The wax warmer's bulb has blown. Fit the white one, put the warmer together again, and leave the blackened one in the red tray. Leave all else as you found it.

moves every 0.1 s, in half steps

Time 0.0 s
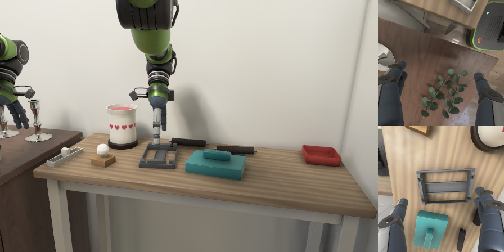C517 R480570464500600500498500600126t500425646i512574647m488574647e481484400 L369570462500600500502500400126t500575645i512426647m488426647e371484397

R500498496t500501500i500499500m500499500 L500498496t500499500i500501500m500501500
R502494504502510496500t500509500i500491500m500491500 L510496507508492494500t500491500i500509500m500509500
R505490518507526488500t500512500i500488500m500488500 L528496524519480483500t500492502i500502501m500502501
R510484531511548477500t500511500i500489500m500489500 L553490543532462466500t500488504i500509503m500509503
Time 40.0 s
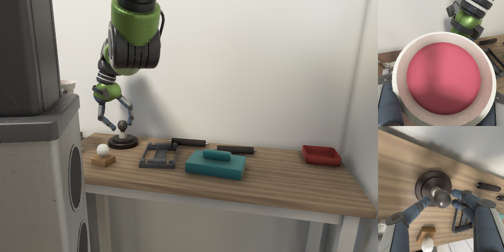C517 R444572496534594506593466517040t500471646i512528647m488528647e472504415 L405548472536569563587499451081t500550645i512454647m488450646e379515359

hold
Rt500506500i500495500m500494500
hold
Rt500506500i500495500m500494500
Rt500506500i500495500m500497500
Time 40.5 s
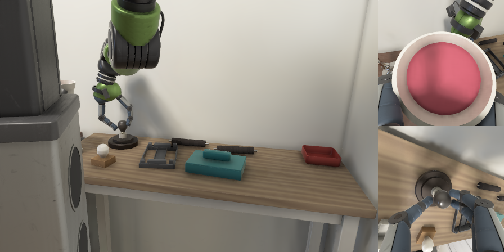C517 R444572496534594506592466517031t500476646i512524647m488524647e472504415 L405548472536569563587499451081t500550645i512454647m488450646e379515359

Rt500506500i500495500m500499500
Rt500503499i500498499m500497499
Rt500508497i500494498m500492498
Rt500510496i500492497m500489497
R500500498m500490497
R500502498t500510497i500491498m500490497
R500504496500488500500m500490497
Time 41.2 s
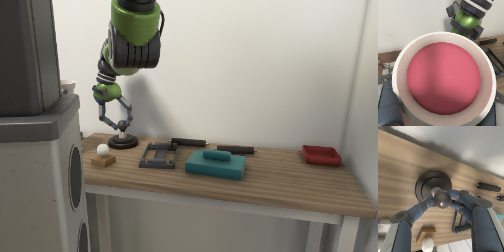C517 R444572496534594506592466517027t500479645i512522647m488523647e472504415 L405548472536569563587500451081t500550645i512454647m488450646e379515359

R501504494500466500500t500511496i500490497m500489497
R503502492500434500500t500512496i500489497m500488497
R505502491500400500500t500513495i500488496m500487496
R507502491500376500500
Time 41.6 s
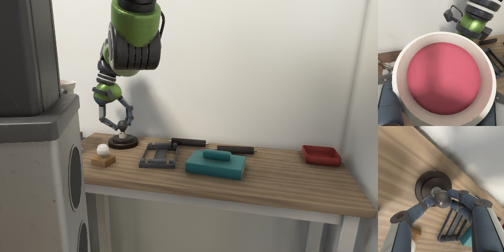C517 R444572496529594519578465552026t500479645i512522646m488523647e472505414 L405548472536569563587499451081t500550645i512454647m488450646e379515359

R509502491500364500500
R511502493500362500500
R513502493498362500500
R513502495498362500500
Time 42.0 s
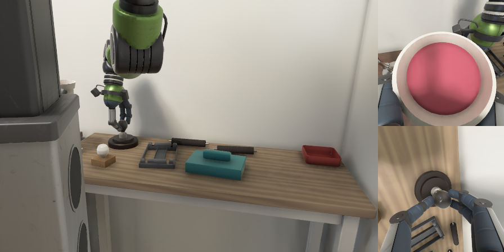C517 R445572495505594535515465592026t500479645i512522646m488522647e474507411 L405548471536569563587499451081t500550645i512454647m488450646e379515359

R512502499498362498500
R512502501498362498500
R512502503500360498500
R509502505500360500500
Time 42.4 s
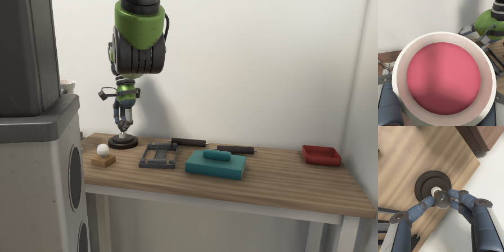C517 R446572495478594527443465574026t500479645i512522646m488522646e475507411 L405548471536569563587500451081t500550645i512454647m488450646e379515359

R509502507500360498500
R507502507500362498500
R505502509500362498500
R503502508500362498500
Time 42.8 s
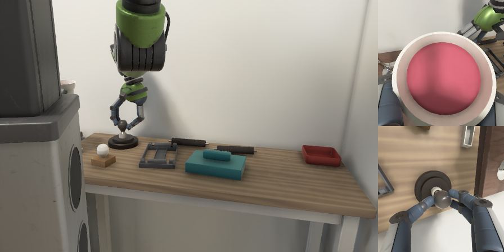C517 R447572496465594503407465509026t500479645i512522646m488522646e475506414 L405548471536569563587500451081t500550645i512454647m488450646e379515359

R501502510502360498500
R499502510502360498500
R497502508502362500500
R495502507502362500500
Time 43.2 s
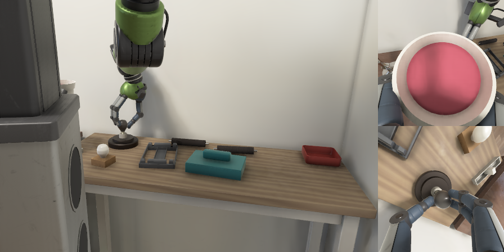C517 R446572497474594476430465438026t500479645i512522646m488522647e474504417 L405548471536569563587500451081t500550645i512454647m488450646e379515359

R493502505502362500500
R492502503502374498500
R494502501502396500500
R496488502502428500500
